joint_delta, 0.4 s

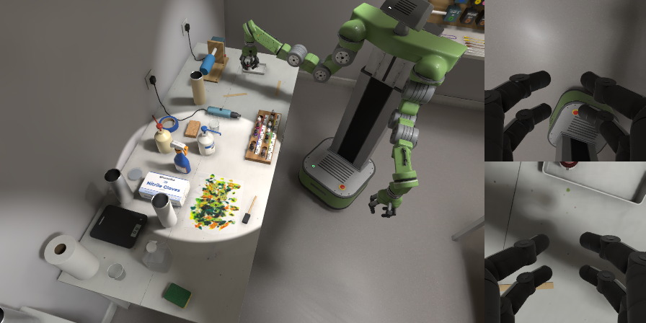R joints 72 30 61 20 123 145 -92, 248 -720 113, 0 0 -100, -79 61 0, 28, tips 18 -22 146, 18 22 147, -18 22 146, -18 -22 146. L joints 23 19 80 12 56 -143 146, 559 393 122, 1 0 -100, 39 -92 0, 28, tips 19 22 146, 18 -22 146, -18 -22 146, -18 22 147. Torso joints 571. Base. Camera 1414 376 1328, -41 -40 -82, -71 70 1

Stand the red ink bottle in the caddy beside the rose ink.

R562650319498549430572501t500500500i500500500m500499500r500500500 L500501498500499501499501t500500500i500499500m500500500r500500500 B500500500
